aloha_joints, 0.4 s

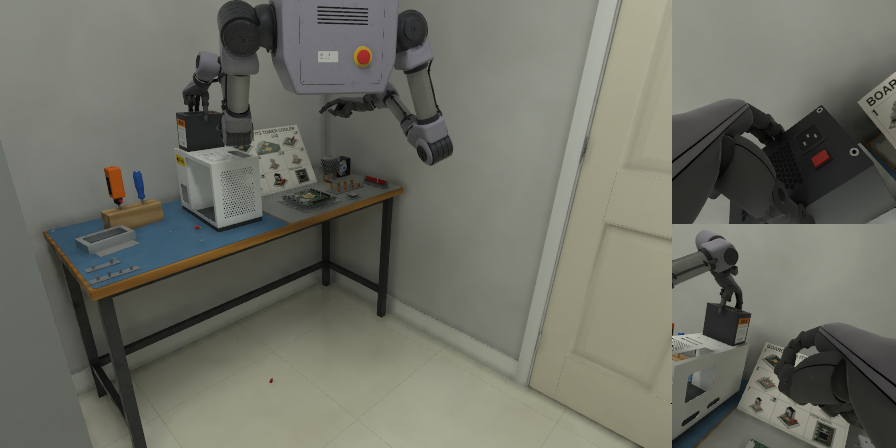R joints -7 21 136 62 -65 -6, 417 -141 1110, 13 60 -79, 75 46 47, 0, tips 33 78 95, 26 110 121, 5 40 64, -11 38 58, -27 36 55. L joints 31 2 99 -16 -91 17, 600 336 1127, 7 8 -99, -91 -40 -9, 80, tips 14 1 126, 25 -94 126, 5 -94 126, -12 -43 56, -28 -40 51. Torso joints 581. Base. Camera -1097 343 1353, 88 -29 -38, -31 -95 1
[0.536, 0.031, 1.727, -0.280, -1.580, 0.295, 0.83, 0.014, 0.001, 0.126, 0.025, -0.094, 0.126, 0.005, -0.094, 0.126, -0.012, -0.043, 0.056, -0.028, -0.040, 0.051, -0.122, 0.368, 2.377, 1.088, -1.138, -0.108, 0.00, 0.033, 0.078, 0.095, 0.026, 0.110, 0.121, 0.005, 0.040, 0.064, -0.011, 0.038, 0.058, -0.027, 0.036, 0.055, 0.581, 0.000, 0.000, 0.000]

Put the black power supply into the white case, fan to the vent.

[0.539, 0.054, 1.710, -0.235, -1.581, 0.304, 0.68, 0.018, -0.044, 0.121, 0.025, -0.072, 0.127, 0.004, -0.068, 0.123, -0.012, -0.043, 0.056, -0.027, -0.040, 0.051, -0.119, 0.362, 2.374, 1.086, -1.142, -0.110, 0.00, 0.033, 0.078, 0.095, 0.026, 0.110, 0.121, 0.005, 0.040, 0.064, -0.011, 0.038, 0.058, -0.027, 0.035, 0.055, 0.582, 0.000, 0.000, 0.000]
